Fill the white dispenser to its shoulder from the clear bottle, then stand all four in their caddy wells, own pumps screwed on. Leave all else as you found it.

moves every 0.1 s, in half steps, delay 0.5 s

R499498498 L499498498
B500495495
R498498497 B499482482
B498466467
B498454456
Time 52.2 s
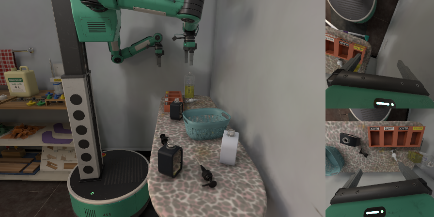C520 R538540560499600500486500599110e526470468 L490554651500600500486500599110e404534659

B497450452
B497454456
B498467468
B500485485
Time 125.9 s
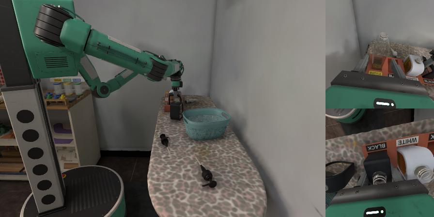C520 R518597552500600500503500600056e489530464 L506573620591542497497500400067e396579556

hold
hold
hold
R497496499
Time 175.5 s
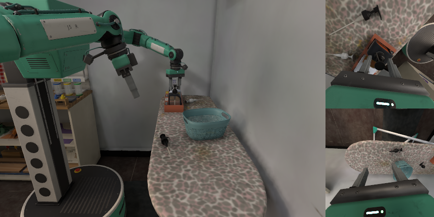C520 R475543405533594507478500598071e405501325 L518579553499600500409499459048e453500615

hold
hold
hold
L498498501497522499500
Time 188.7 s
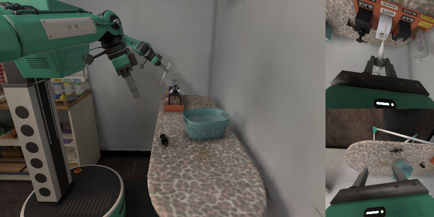C520 R475543406533594507478500598071e405501325 L508552575574567503495500600031e407497642

L543504502504500479500
L519516500501500490500
L503528501
L493546500
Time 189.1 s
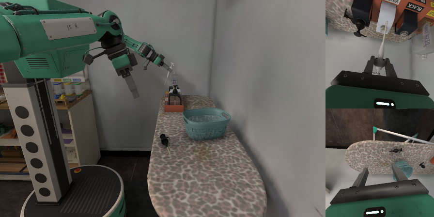C520 R475543406533594507478500598071e405501325 L516550575582557504495500600031e411498641

L490556499
L490556499
L490544499
L493524500
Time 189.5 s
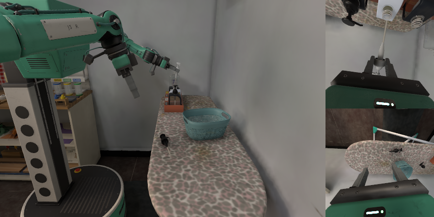C520 R475543406533594507478500598071e405501325 L526552575590543505495499600031e416504638

hold
hold
hold
hold
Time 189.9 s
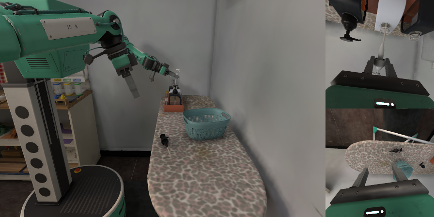C520 R475543406533594507478500598071e405501325 L525564575590543505495499600031e417508637

L493502500501500490500e502502499
L488506500500500481500
L487510498500500481500
L490512499500500484500
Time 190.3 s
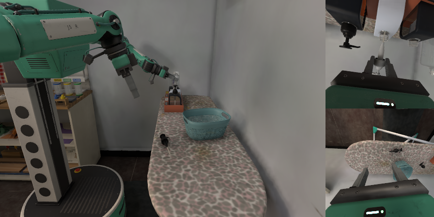C520 R475543406533594507478500598071e405501325 L524565575590543505495499600031e417509637

L492522498500500488500
L495534499
L497540499
L498536501
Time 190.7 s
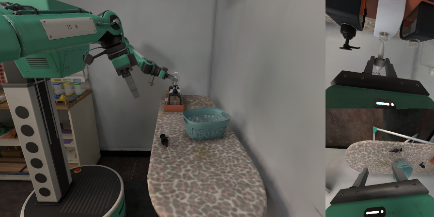C520 R475543406533594507478500598071e405501325 L523567575594535505495499600031e416510637

L497522499
hold
hold
hold
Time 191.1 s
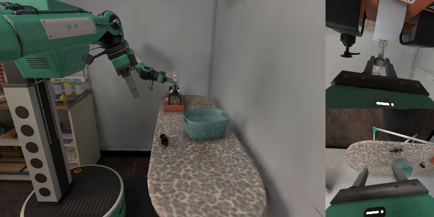C520 R475543406533594507478500598071e405501325 L522572575596529505495499600031e416515635

hold
L498500501
hold
hold
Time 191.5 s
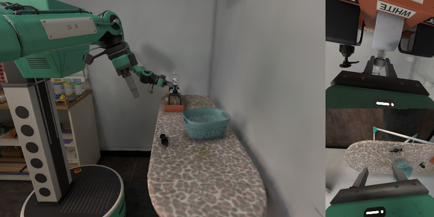C520 R475543406533594507478500598071e405501325 L522576575596529505495499600031e417516635

hold
hold
L499498498499500503500
L503502501501500513500
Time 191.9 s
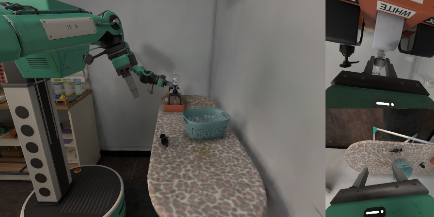C520 R475543406533594507478500598071e405501325 L522577575596529505495499600031e417516635

L505504501500500523500
L504504500500502519500
L500502500
L496502500
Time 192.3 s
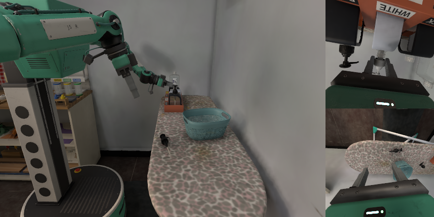C520 R475543406533594507478500598071e405501325 L522577575596529505495499600031e417516635

L491500501
L490500499
L490498499501500497500
L493498500500498488500
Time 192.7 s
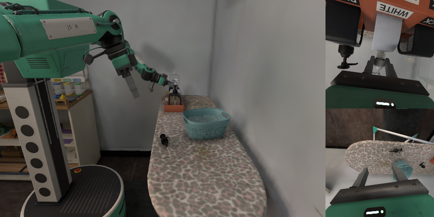C520 R475543406533594507478500598071e405501325 L523578575591541504496499600031e418514635

L496500500501498478500
L498504501500500481500
L500506500e506510494
L500506500e509502495
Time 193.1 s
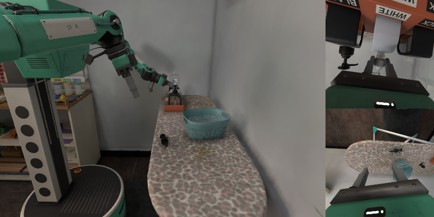C520 R475543406533594507478500598071e405501325 L522578575591541504496499600031e417514635

L500508500e507504496
L500508500e505504497
L500508500
L500506500
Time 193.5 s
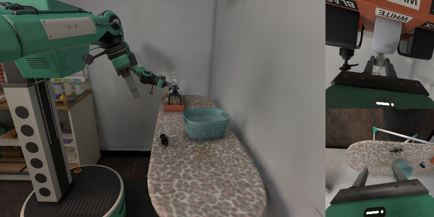C520 R475543406533594507478500598071e405501325 L522579575595530505495499600031e417517634

L497506499
L497498499
hold
hold
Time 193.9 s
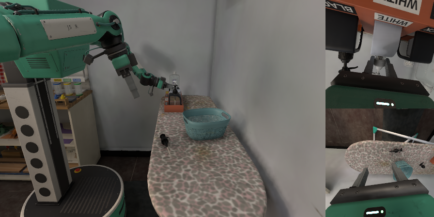C520 R475543406533594507478500598071e405501325 L522581575595530505495499600031e418518634

hold
hold
hold
hold
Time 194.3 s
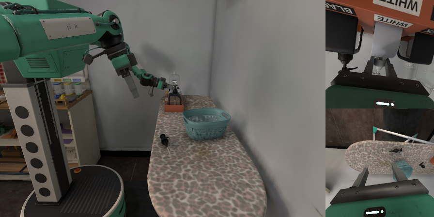C520 R475543406533594507478500598071e405501325 L522581575596529505495499600031e418518634

hold
L497498499500500500517
hold
hold
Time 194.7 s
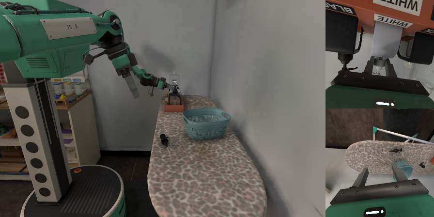C520 R475543406533594507478500598071e405501325 L523581575595529505495499600031e418518634

hold
hold
L488492500
L478484499
